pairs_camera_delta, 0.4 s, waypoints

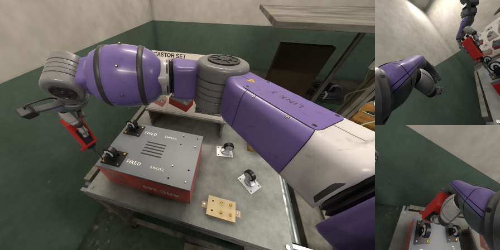R -330 16 433, -5 73 68, -82 -42 39, 35, tips 14 21 124, 23 71 125, 6 71 125, -10 43 56. L -500 159 322, -7 0 100, 7 100 0, 18, tips 15 -30 125, 21 -64 125, 4 -63 126, -12 -63 122. Base. Head -15 45. Camera 646, 0 -71 -71

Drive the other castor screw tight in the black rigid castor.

R: position x=+1 y=+4 z=+4 rotation rx=-0.1 ry=+0.2 rz=-0.1 grip=-15 thumb thumb_x=+5 thumb_y=+39 thumb_z=-15 index index_x=-2 index_y=-20 index_z=-6 middle middle_x=-1 middle_y=-20 middle_z=-8 ring ring_x=+0 ring_y=+0 ring_z=+0 | L: position x=+0 y=+0 z=+0 thumb thumb_x=+0 thumb_y=+0 thumb_z=+0 ring ring_x=+0 ring_y=+0 ring_z=+0 | base forward=+0 left=+0 turn_left=+0.0
